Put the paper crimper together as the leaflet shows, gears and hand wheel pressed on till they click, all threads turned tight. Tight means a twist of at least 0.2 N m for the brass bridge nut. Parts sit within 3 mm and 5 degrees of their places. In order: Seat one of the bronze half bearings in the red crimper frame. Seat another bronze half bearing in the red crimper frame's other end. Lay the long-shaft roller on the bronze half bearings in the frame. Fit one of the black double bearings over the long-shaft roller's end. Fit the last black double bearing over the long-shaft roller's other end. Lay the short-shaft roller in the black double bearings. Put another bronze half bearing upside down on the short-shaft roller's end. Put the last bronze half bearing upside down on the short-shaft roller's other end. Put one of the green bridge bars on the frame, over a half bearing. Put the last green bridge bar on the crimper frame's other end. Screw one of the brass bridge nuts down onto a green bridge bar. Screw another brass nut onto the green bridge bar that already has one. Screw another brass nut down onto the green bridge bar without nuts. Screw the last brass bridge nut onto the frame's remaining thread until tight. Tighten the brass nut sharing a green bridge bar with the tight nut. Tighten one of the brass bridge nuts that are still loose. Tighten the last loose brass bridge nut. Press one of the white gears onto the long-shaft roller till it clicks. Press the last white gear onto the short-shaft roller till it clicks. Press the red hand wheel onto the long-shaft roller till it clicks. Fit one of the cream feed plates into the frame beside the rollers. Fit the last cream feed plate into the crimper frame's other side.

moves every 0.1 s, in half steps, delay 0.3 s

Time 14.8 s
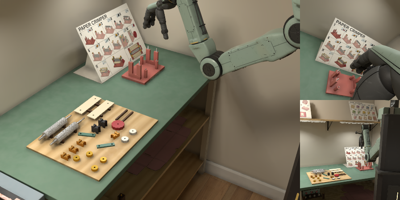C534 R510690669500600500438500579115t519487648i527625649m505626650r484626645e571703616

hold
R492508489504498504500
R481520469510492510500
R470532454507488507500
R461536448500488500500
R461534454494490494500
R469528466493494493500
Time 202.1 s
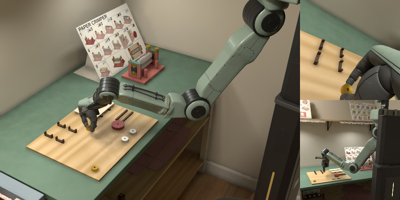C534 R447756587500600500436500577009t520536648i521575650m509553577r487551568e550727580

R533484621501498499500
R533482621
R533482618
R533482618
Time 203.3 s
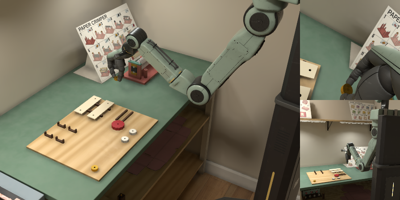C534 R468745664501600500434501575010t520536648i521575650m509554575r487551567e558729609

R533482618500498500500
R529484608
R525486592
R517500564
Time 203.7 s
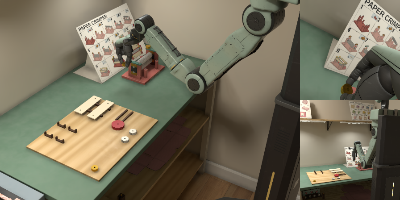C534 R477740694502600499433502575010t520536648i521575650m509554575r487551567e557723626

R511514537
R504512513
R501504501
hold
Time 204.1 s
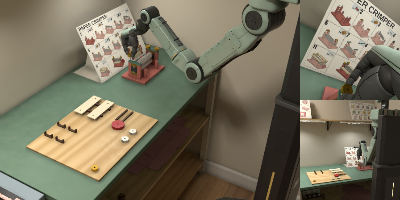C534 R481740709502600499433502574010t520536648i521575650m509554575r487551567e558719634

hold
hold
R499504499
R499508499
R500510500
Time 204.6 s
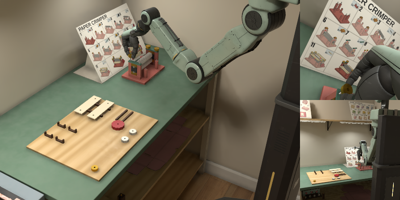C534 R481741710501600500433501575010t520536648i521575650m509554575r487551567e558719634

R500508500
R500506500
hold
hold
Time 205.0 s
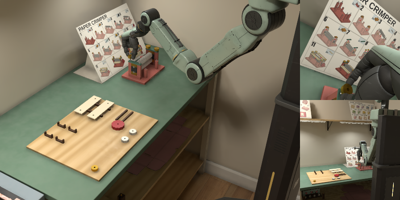C534 R481742710501600500433501575010t520536648i521575650m509554575r487551567e558719634

hold
R500504500
R501508499
R501510499
R500508500500504500500
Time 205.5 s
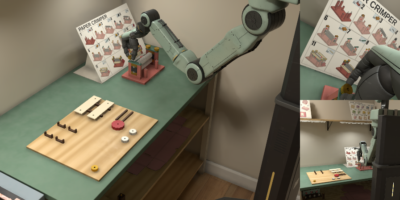C534 R481743710501600500433501575010t520536648i521575650m509554575r487551567e558719633

R500504500500524500500
R500500500500546500500
R500500500500562500500
R500500500500570500500
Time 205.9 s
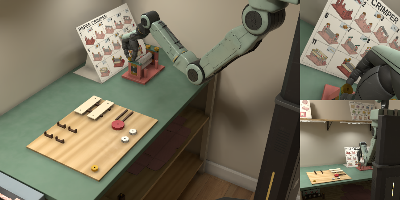C534 R481745710501600500434501575010t520536648i521575650m509554575r487551567e559720633

R500500500501574499500
R500500500500578497500
R511500497501562499500t501504499i501495499
R528502495503530500500t500501500i500501500
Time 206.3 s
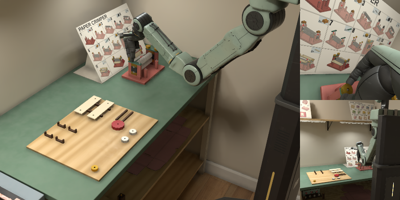C534 R481745710500600499479501598010t519536648i521575650m509554575r487551567e552718630

R535504502t499499500
R525500523
R498498527i500502500m500500502r500498505
R469502508m500499508r500499506
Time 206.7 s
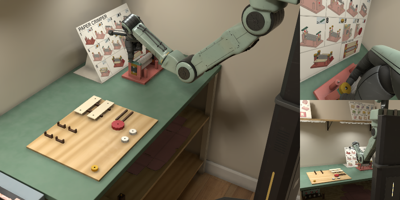C534 R485746709500600500515500599008t520537648i521575650m509554575r487551567e550717629

R453502498m500499506r500499506
R449500510t507501501r500499506
R458498502t511506500m499500503
R472498463t510512499
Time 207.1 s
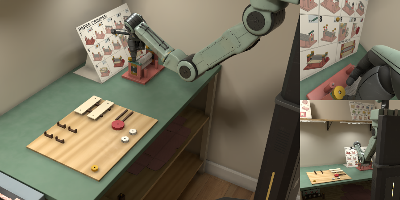C534 R484746713500600499514501599012t513534648i521577650m509553578r487550571e548714631

R499502450t503506499
R527498476t499501500i499500500m500500503r500500501
R543498495t497499500r500500502
R553502488m500500503
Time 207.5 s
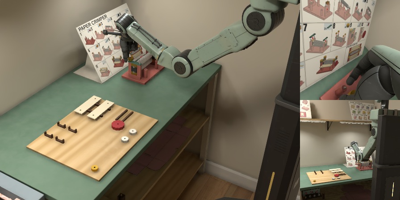C534 R476746708500600500514500599010t522535649i521577650m508552584r487549577e544713629

R544500497t499499500i500491498m500500503
R525498537i501490498
R499500551i500497499
R473504524i500501500
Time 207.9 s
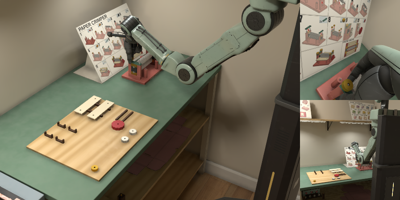C534 R484746706500600500514500599013t520535649i520582651m508552587r487549579e550718627

R459502506i500502501m500500501
R453498512
R456498501t510508500
R470500463t509512499
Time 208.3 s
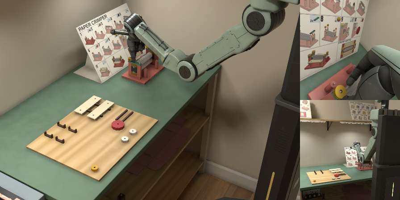C534 R484746712500600499514501599013t514532648i521576649m508552589r487549579e548714631

R499502450t504507499
R529498478t499501500
R544498494t498498500
R551502487
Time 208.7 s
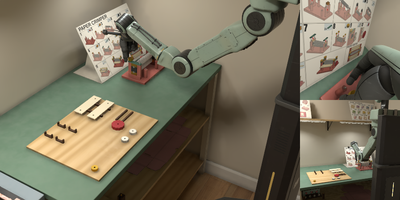C534 R476746710500600499514501599011t521535649i521578650m508552589r487549579e543711630

R542502498i499491498
R525500537i500490498
R499500551t499500500i500496499
R473502524i500501500
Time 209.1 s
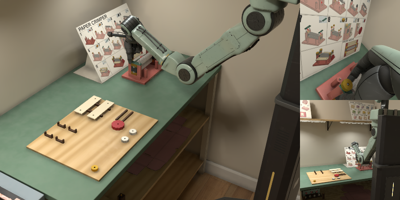C534 R484746706500600500514500599014t520535649i520582651m508552590r487549579e550718627

R457500505
R453498512t506504500
R458500499t510508499
R471500464t509512499
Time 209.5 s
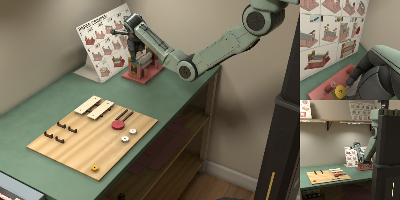C534 R483746712500600499514501599015t512530649i521577650m508552590r487549579e546713631

R498502452t504507499
R527498476t499500500
R544498494
R551502487
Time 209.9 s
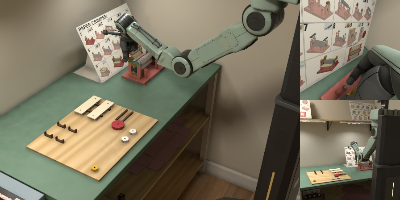C534 R475746708500600500514500599010t522536648i521578650m508552590r487549579e544713629

R542502498i499491498
R526500539i500490498
R499500551i500496499
R471502522i500500501
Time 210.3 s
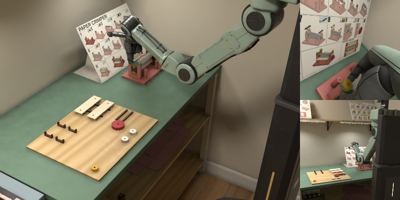C534 R484746706500600500514500599013t520535648i520583651m508552590r487549579e550718627

R457500505i500502501
R453498512
R456498501t510508500
R470500463t509512499
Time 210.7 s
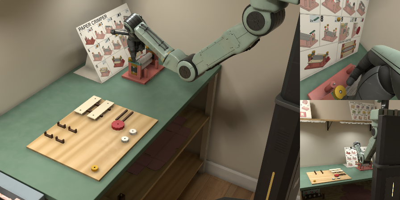C534 R483746712500600499514501599015t512531648i521577650m508552590r487549579e546713631

R499502450t503507499
R530498476t499501500
R544498494t498498500
R551502487t498498500i499496499
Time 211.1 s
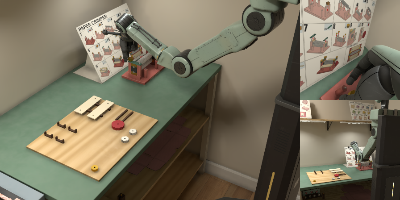C534 R475746708500600500514500599010t522536649i521578650m508552590r487549579e544713629

R542502498i499491498
R523500539i500490498
R499498551i500496499
R473502524i500501500
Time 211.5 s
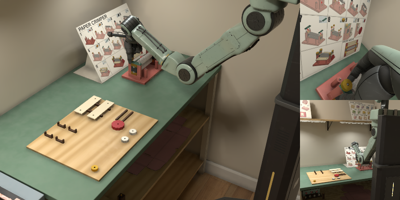C534 R484746706500600500514500599013t520535649i520582651m508552590r487549579e550718627

R457502505
R453500512
R458500499t510508500
R472500463t509512499
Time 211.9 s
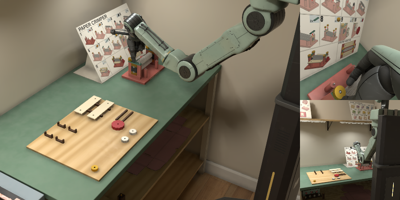C534 R483746712500600499514501599015t512530649i521577650m508552590r487549579e546713631

R499502450t504507499
R527498476t499501500
R543496495t497499500
R553502488i499496499
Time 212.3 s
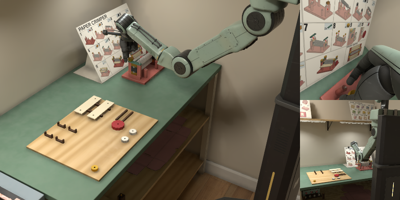C534 R476746708500600500514500599010t522536649i521578650m508552590r487549579e544713629

R541502488i499491499
R521500510t500499500i500490499
R507498524t500499500i500496499
R501502518i500500499
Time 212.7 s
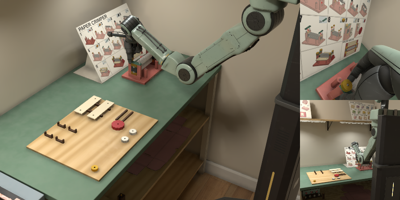C534 R484746706500600500514500599013t520535649i520582650m508552590r487549579e550718627

R500502506i500502500
hold
hold
hold
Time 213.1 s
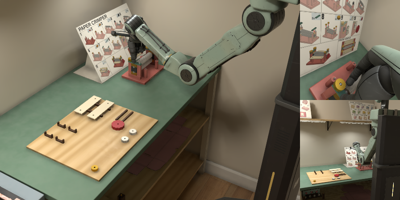C534 R486746709500600500514500599010t520535649i521576649m508552590r487549579e550717629

R502502520
R502502534
R484498518
R463498499
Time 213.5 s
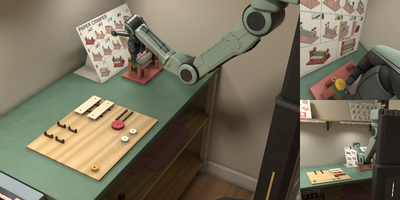C534 R486746709500600500514500599011t520535649i521577650m508552590r487549579e550717629

R452500502
R450498512t509504500
R463498485t511510499
R485500450t507511499
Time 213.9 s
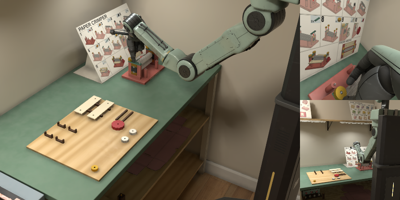C534 R483746712500600499514501599014t512531648i521577650m508552590r487549579e547714631

R515500458t501503500
R536498488t498499500
R548500495t497498500
R551504487i499493499
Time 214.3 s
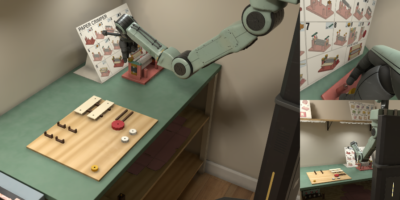C534 R476746707500600500514500599010t523536648i521578650m508552590r487549579e545713628

R537502515i499490498
R515498553i500492498
R485500542i500499500
R463504511
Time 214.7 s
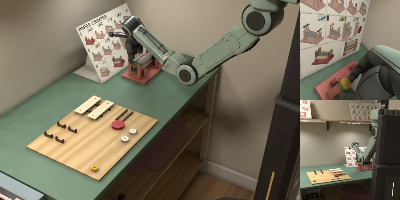C534 R485746706500600500514500599012t520535648i521580650m508552590r487549579e550718628

R455500505i500502501
R452498510t510502501i500501500
R456498481t516507501
R474500450t516513499
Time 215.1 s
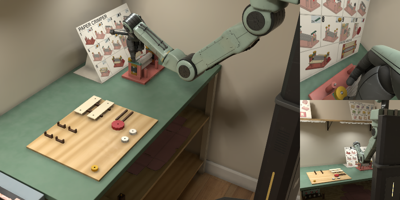C534 R482746713501600499514501599014t509531648i521577650m508552590r487549579e546712632

R512502461t504506499
R540496489t498500500
R551498495t496498500
R558502488
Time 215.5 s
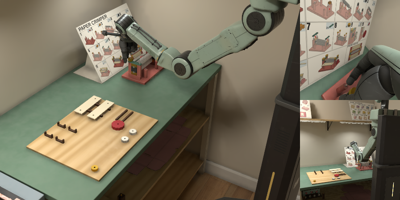C534 R475746708500600500514500599011t522535649i521577650m508552590r487549579e543712629

R547502502t498499500i497495499
R518498519i499492499
R501500521
Ri500499500
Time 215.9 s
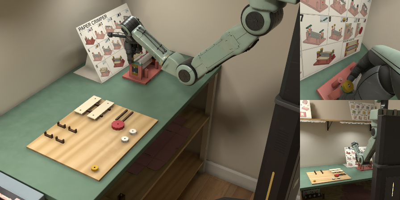C534 R485746706500600500514500599013t520535649i521582651m508552590r487549579e550718627

Ri500501500
hold
hold
R500500500
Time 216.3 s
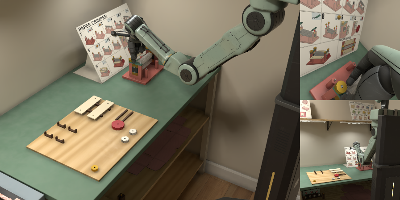C534 R486746709500600500514500599011t519534649i521577650m508552590r487549579e550717628

R499488499t500497500i499503500
R499462493i499504500
R494452467500496500500
R489466428500490500500t500497500i499504500
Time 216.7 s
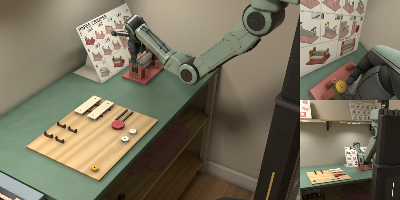C534 R486746709500600500514500599012t519534649i521578650m508552590r487549579e550717628

R483490399501486499500i500502500
R479506384500486497500
R479512381499486499500
R479516381497484500500
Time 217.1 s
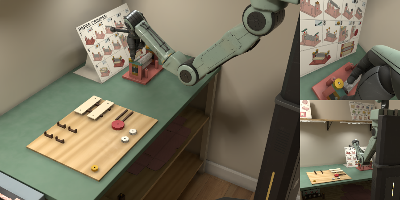C534 R484738698499600500510500600018t519531649i520582650m508552590r487549579e550720622

R479518381497484500500
R479516381499484499500
R479516381499484499500
R479516381497484500500
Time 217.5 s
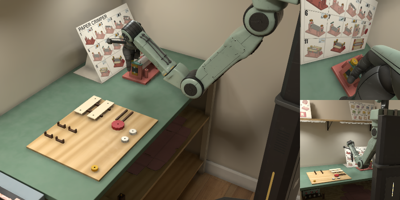C534 R480740672500600501498499600019t519530649i520583650m508552590r487549579e553726609

R481516379497484500500
R481516382499484499500
R479518381499484499500
R479516381497484500500
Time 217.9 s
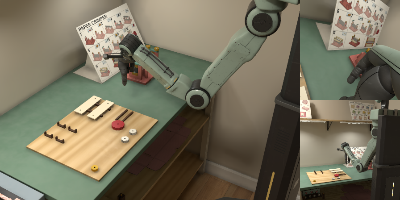C534 R475743646500600501486499599019t519530649i520583650m508552590r487549579e557730598

R479516381497484500500
R479516381497484500500
R481516382497486500500
R481516382500486500500
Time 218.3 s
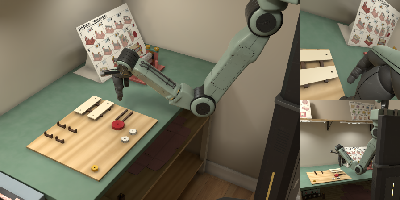C534 R471747619500600501474499597019t519530649i520583650m508552590r487549579e558731588

R479516381500484500500
R479514381497484500500
R479514384497484500500
R479516384497484500500
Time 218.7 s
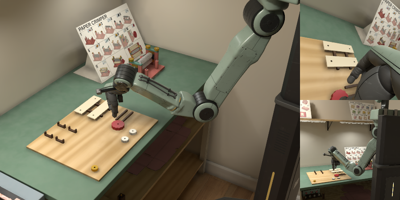C534 R467750593500600501464499593019t519530649i520583650m508552590r487549579e558730579

R481516382497484500500
R481514382499484501500
R481512388499484501500
R482512401497486500500
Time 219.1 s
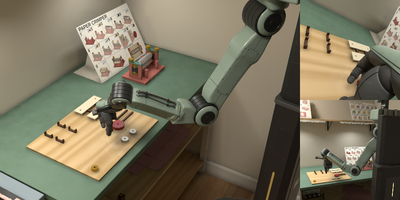C534 R463753570500600501454499589019t519530649i520583650m508552590r487549579e556728572

R484510421497490500500
R490506443499492501500
R495502466
R497500486
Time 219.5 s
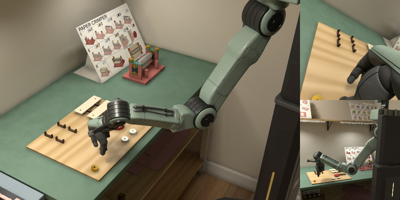C534 R458757543501600501443500582019t519530649i520583650m508552590r487549579e551722559

hold
hold
hold
hold
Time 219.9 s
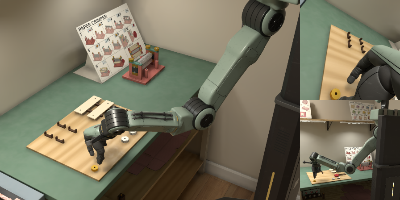C534 R457757537500600501441499581019t519530649i520583650m508552590r487549579e550721557

R497526497499494499500
R493552496499490499500t500503500i500498500
R494558497500492500500t500506500i500494500
R499544499
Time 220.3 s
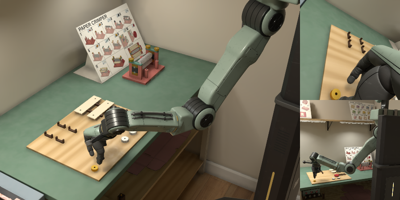C534 R457758537500600500441500581019t519530649i520583650m508552590r487549579e551722558

R500524500t500505500i500494500
Rt500504500i500496500
Rt501502499i501496499m500500499
R500502500t501506498i501493498m500500497r500500497
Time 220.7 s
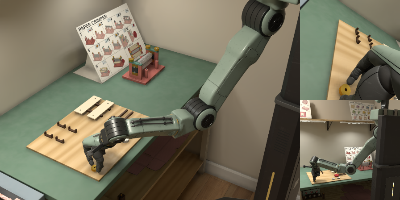C534 R456768536501600500437500578012t519534649i520578650m508552590r487549579e552723559

Rt501509497i502490497m500500496
Rm500500496r500500496
Rt500510498i501490497m500500496r500500497
Ri501490497m500500496r500500497
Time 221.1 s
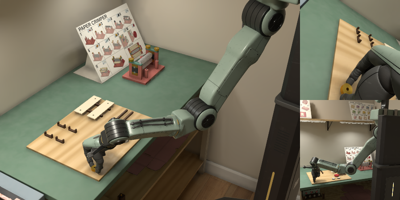C534 R456769536500600500437500578009t520536648i521576650m508552587r487549577e552723559

R500496500m500500496r500500497
R501474504t501509498m500500496r500501497
R504452516
R510452551m500500496r500501497
